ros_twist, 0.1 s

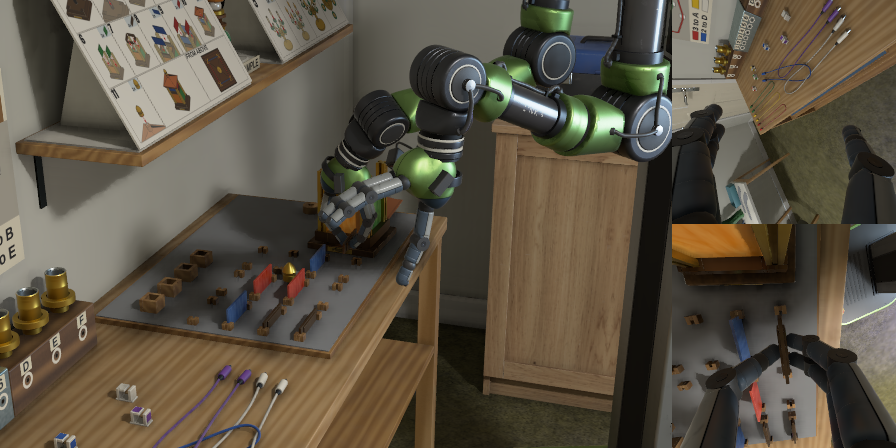R 465 -71 80, -6 0 -100, -94 35 6, 4, tips 0 -11 145, 12 10 147, -12 10 146. L 461 419 272, 65 29 -71, -65 -29 -71, 126, tips 0 75 145, 12 -74 147, -12 -74 147. Base. Camera 544 1641 790, -3 -93 -37, -100 3 0

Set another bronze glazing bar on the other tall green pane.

right_twist: {linear: {x: -0.022, y: -0.068, z: 0.230}, angular: {x: -0.04, y: 0.05, z: -0.04}}
right_gripper: {position: 0.000}
right_thumb: {thumb_x: 0.000, thumb_y: 0.000, thumb_z: 0.000}
right_index: {index_x: 0.000, index_y: 0.000, index_z: 0.000}
right_middle: {middle_x: 0.000, middle_y: 0.000, middle_z: 0.000}
left_twist: {linear: {x: 0.000, y: 0.000, z: 0.000}, angular: {x: 0.00, y: 0.00, z: 0.00}}
left_gripper: {position: 0.126}
left_thumb: {thumb_x: 0.000, thumb_y: 0.000, thumb_z: 0.000}
left_index: {index_x: 0.000, index_y: 0.000, index_z: 0.000}
left_middle: {middle_x: 0.000, middle_y: 0.000, middle_z: 0.000}
cmd_vel: {linear: {x: 0.000, y: 0.000}, angular: {z: 0.00}}
